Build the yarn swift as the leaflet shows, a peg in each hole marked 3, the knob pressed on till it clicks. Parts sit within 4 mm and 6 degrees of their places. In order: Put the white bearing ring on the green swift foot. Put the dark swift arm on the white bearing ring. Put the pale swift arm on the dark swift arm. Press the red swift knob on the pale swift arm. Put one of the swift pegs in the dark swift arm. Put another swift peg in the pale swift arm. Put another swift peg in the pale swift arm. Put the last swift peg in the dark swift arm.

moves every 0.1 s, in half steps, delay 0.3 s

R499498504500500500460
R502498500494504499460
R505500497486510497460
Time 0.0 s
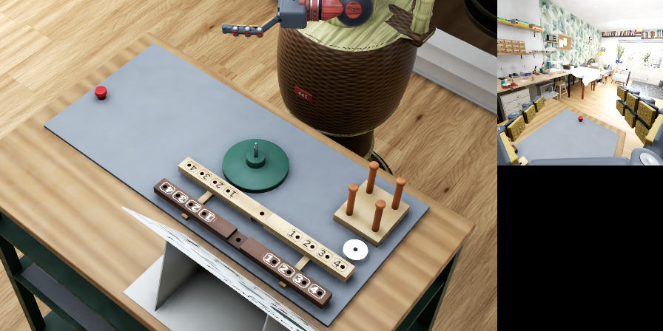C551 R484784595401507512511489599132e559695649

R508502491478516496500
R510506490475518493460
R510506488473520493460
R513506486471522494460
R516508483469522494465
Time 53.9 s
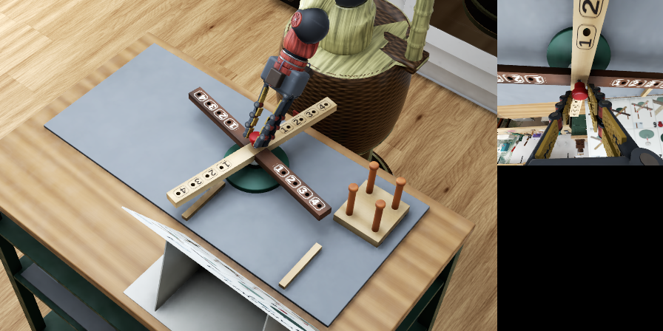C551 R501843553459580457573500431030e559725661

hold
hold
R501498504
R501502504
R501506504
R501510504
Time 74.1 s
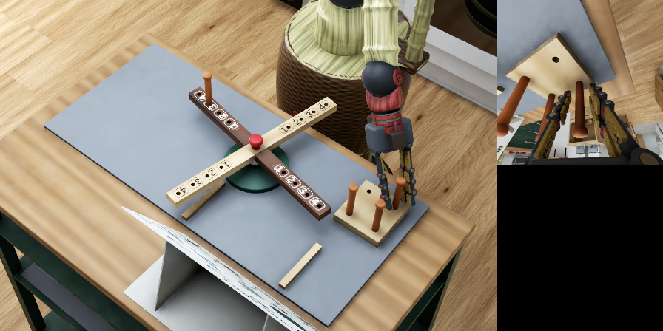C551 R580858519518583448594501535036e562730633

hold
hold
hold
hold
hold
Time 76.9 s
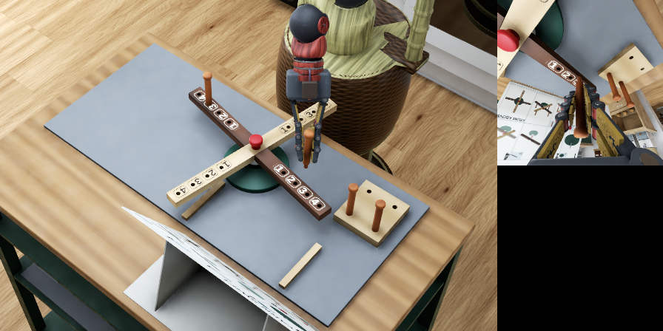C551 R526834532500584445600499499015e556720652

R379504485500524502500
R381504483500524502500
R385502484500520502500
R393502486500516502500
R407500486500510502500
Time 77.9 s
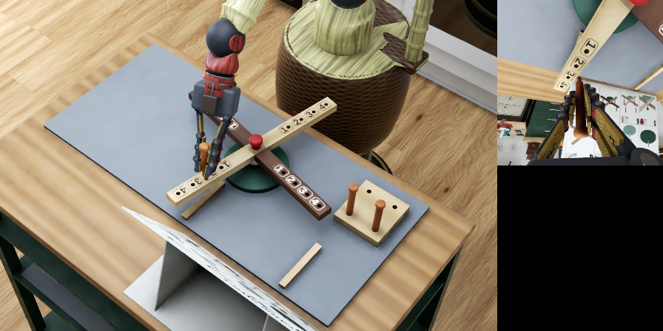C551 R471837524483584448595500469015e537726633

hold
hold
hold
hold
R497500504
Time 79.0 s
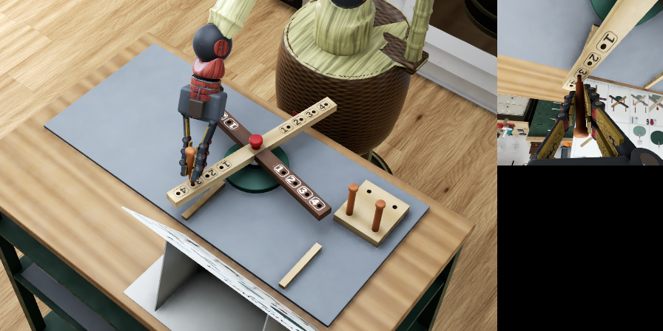C551 R466840524483583447595500468015e534728631

R501506504
R499508504
R499510504
R500508502
R500508502
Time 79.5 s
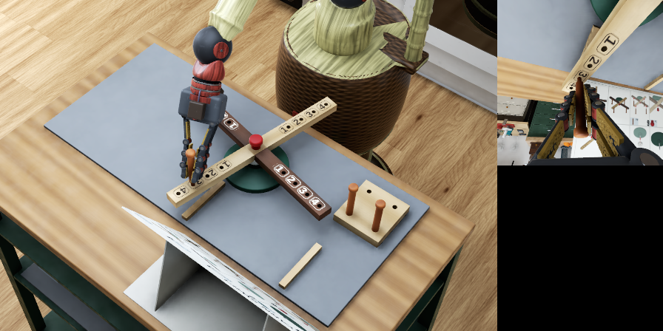C551 R466842524483583447595499468015e533728631

R500508502
hold
R499500504
hold
hold
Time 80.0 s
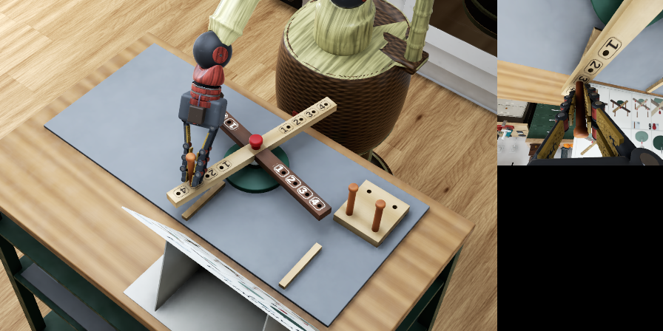C551 R466845524483583447595499468015e532730630

hold
R500498502500500500517
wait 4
R501496504
hold
hold
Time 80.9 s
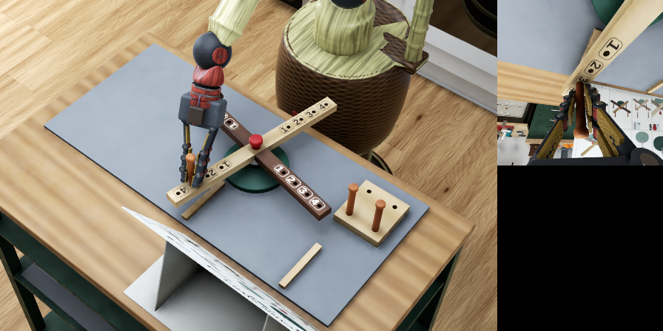C551 R466845524483583447595499468020e532730629

hold
hold
R505474517
R510452531
R515436539
R521444539
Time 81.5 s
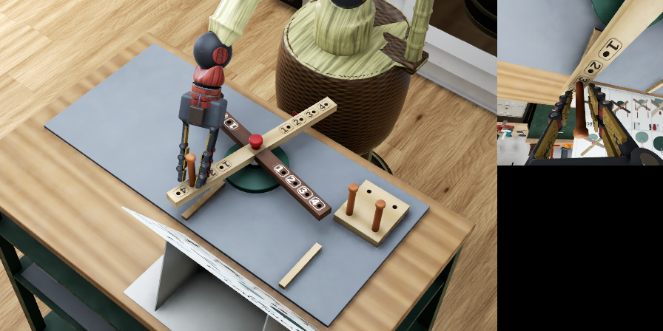C551 R466845524483583447595499468032e532730630

R539460528
R562478518502498500504
R590494509502494500500
R609502505502492498500
R618512502502490498500
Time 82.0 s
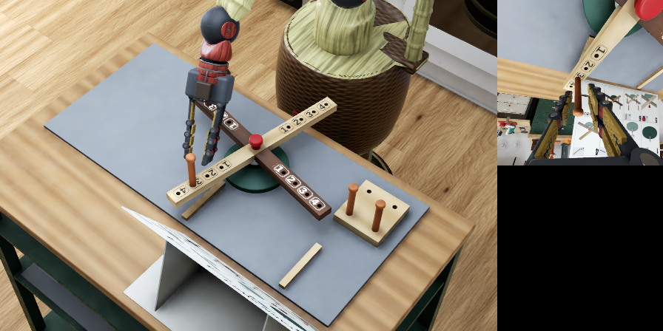C551 R471834531483583447595500468032e540724639

R618516498504488499500
R617520496504486499500
R615520494502488498500
R617520496503488496500
R619520496503488496500
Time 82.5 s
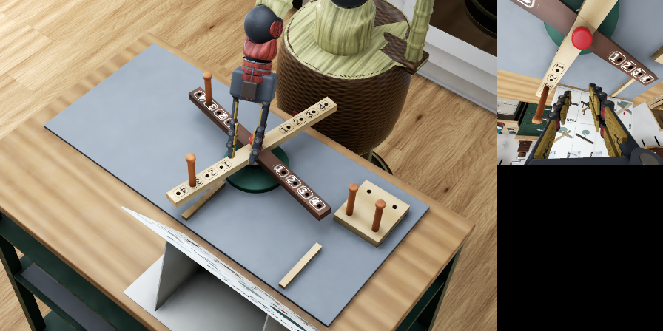C551 R497835532486584448597501474036e550720646

R619520494502486498500
R617522494502486498500
R612520491504488499500
R604520489503490496500
R590520485
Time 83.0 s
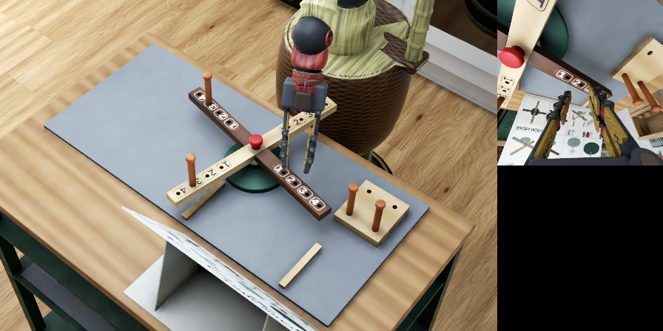C551 R526841531491585449599501484036e555719647

R572520485500496498500
R550514481
R530512481500498498500
R512506488
hold
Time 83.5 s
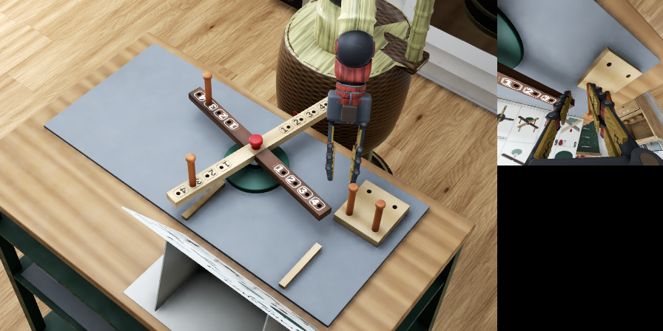C551 R550847527494586450600501491036e559720643

hold
hold
hold
R501510486
R500524469
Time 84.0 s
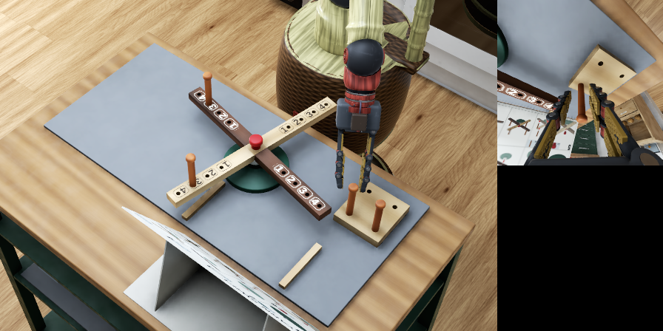C551 R554849525496587450600500492036e560721639

R499534461
R499530463
R499522473
R497514481
R498506491
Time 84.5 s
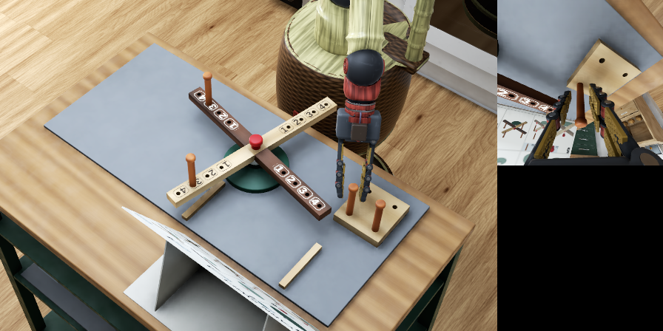C551 R554854519496587450600500492036e559723632

hold
hold
R501496504500500500472
hold
R500496502
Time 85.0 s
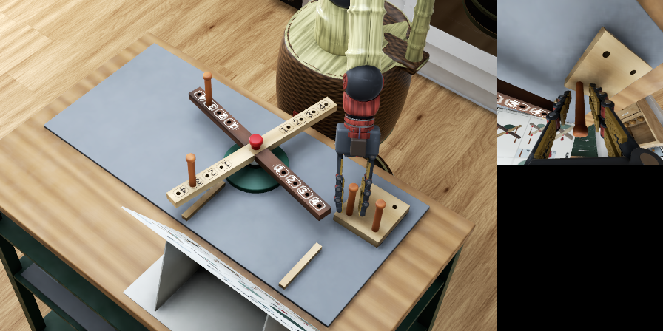C551 R553858514496587450600500492036e559726626

hold
hold
hold
hold
hold
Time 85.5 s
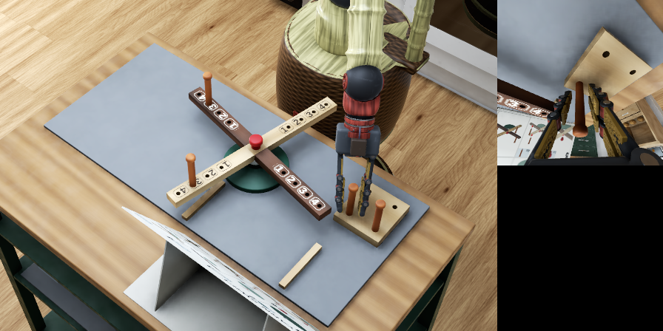C551 R553858514496587450600500492031e559726626

hold
hold
hold
hold
R499470504
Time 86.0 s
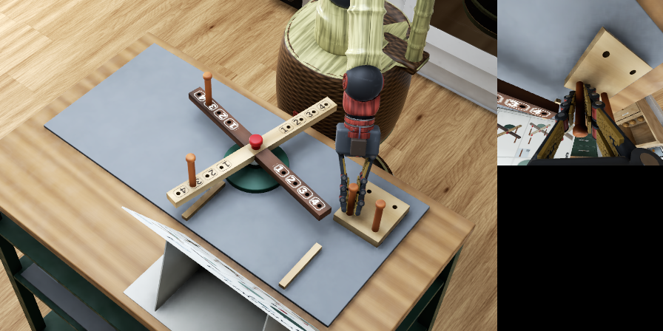C551 R553858514496587450600500492015e559726626

R499442506500498500500
R497414516500492500500
R492408531500482500500
R487420546500472500500
R484438560500464498500
R483460568502460500500
R480470574500458500500
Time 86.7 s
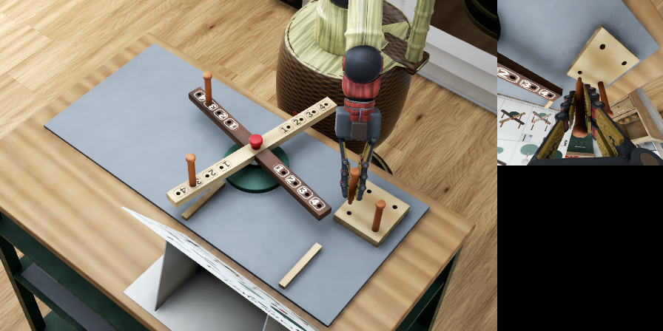C551 R553844517498586450600501497015e559721636

R479482577502460500500
R479488579500460500500
R481496580502458500500
R479500579502458500500
R478504581502458500500
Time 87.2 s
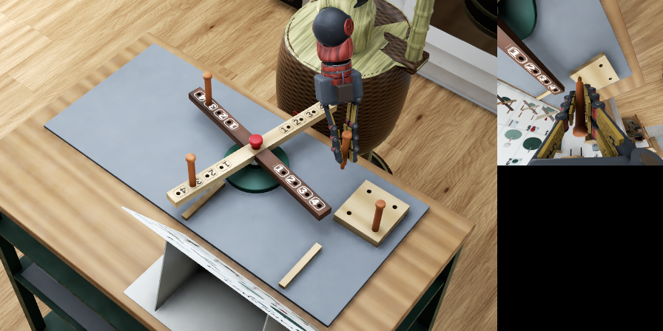C551 R548834533515586452595500530015e558719653

R478506581502460500500
R478508583502460500500
R478506583502460502500
R478508585502460500500
R478506585502462500500
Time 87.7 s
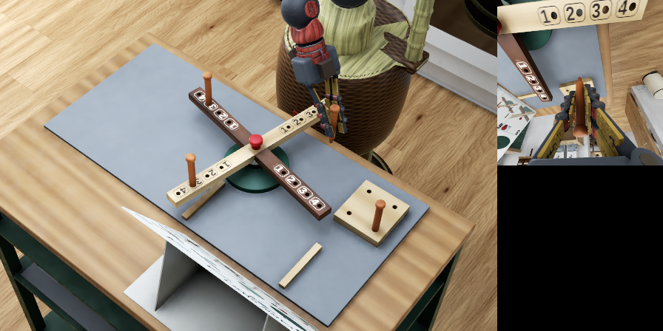C551 R543834552531586459579500561015e559720662

R478508581502472500500
R482506572502484500500
R487508559
R490508541
R494506523502498502500
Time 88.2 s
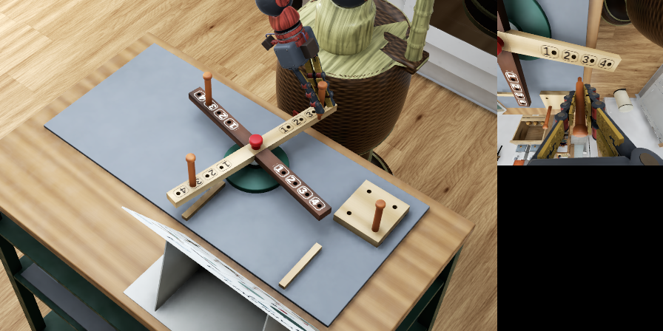C551 R538835572542586470557501582015e560720665

hold
hold
hold
R499500504500500498500
R499504504
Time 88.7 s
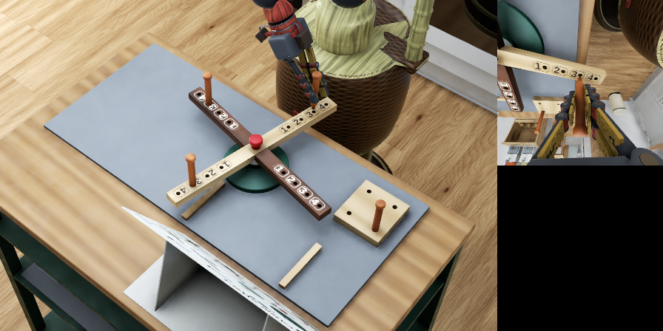C551 R536837580542586472554501584015e562721667

R501508504499500496500
R502508502
R501508504
R499506504
R499504504
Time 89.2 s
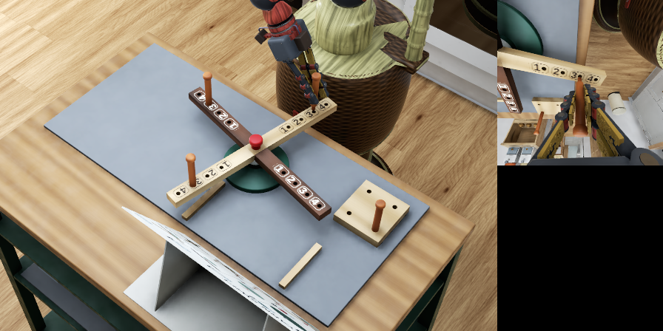C551 R536838580543586473554500584015e561721666

R500504502
R500506502
R500508502
R500508502
R499510504
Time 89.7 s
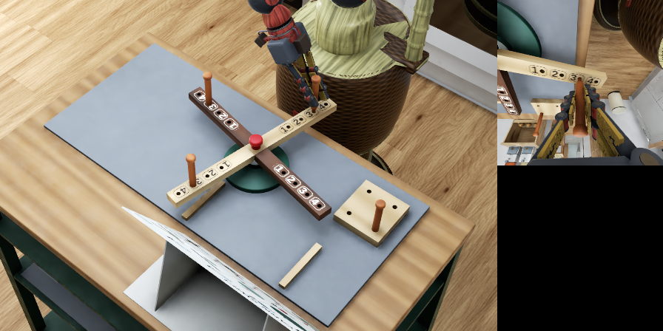C551 R536841580544586472554500584015e560721665

R499510504
R499510504
hold
hold
hold
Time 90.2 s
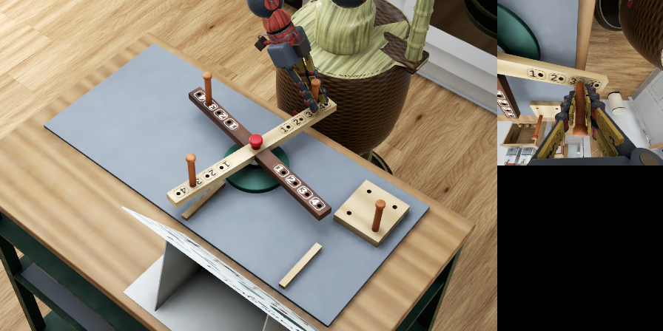C551 R536844580544586472554500584015e559722664

hold
R502498502500500500517
hold
hold
hold
